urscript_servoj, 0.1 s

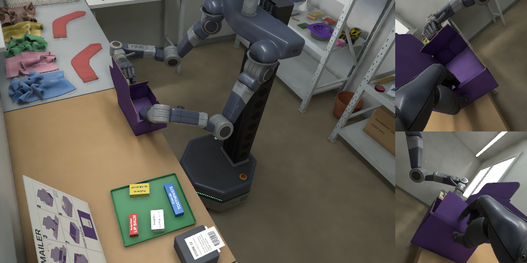R joints 30 43 -17 55 97 -106 -85, 514 -159 94, 1 73 -68, 1 68 73, 17, tips 15 24 125, 15 69 125, 7 44 74, -10 40 66, -22 39 59. L joints 16 44 -22 72 62 -101 -69, 517 89 50, 1 -14 -99, 0 99 -14, 0, tips 18 -36 123, 17 -54 122, 7 -46 61, -10 -43 56, -22 -42 51. Torso joints 532. Base. Camera 884 1059 1087, -38 -59 -72, -89 45 10
servoj([0.5229, 0.7456, -0.2990, 0.9643, 1.6926, -1.8436, -1.4811]) # right
rq_move(209) # right
set_thumb([0.015, 0.024, 0.125]) # right
set_index([0.015, 0.069, 0.125]) # right
set_middle([0.007, 0.044, 0.074]) # right
set_ring([-0.010, 0.040, 0.066]) # right
set_little([-0.022, 0.039, 0.059]) # right
servoj([0.2768, 0.7648, -0.3841, 1.2620, 1.0829, -1.7606, -1.2036]) # left
rq_move(255) # left
set_thumb([0.018, -0.036, 0.123]) # left
set_index([0.017, -0.054, 0.122]) # left
set_middle([0.007, -0.046, 0.061]) # left
set_ring([-0.010, -0.043, 0.056]) # left
set_little([-0.022, -0.042, 0.051]) # left
set_torso([0.532])
set_base([0.000, 0.000, 0.0000])

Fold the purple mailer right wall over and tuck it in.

servoj([0.5064, 0.7353, -0.3162, 0.9787, 1.6585, -1.8155, -1.4793]) # right
rq_move(211) # right
set_index([0.015, 0.068, 0.125]) # right
set_ring([-0.010, 0.040, 0.065]) # right
set_little([-0.021, 0.040, 0.059]) # right
servoj([0.2755, 0.7431, -0.3891, 1.2337, 1.0731, -1.7387, -1.2296]) # left
set_thumb([0.019, -0.062, 0.111]) # left
set_index([0.021, -0.035, 0.112]) # left
set_middle([0.007, -0.045, 0.062]) # left
set_ring([-0.010, -0.044, 0.056]) # left
set_little([-0.021, -0.041, 0.051]) # left
set_torso([0.531])
set_base([0.000, 0.000, 0.0001])
